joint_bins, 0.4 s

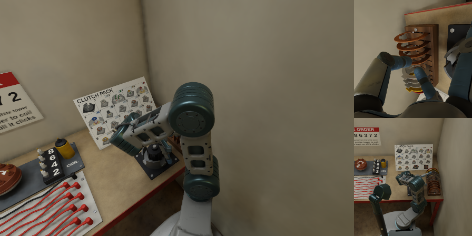R joints 55 -95 2 133 71 51 -50, 402 -223 1034, 7 -72 -69, 84 42 -35, 13, tips 0 -16 157, 124 0 139, 0 16 158, -124 0 139. Torso joints 585. Base. Camera 3 106 1567, 57 -51 -64, -66 -75 0

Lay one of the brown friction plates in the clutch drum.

150 153 114 116 118 126 142 21 128 128 128 128 128 128 128 128 128 128 128 128 128 128 128 128
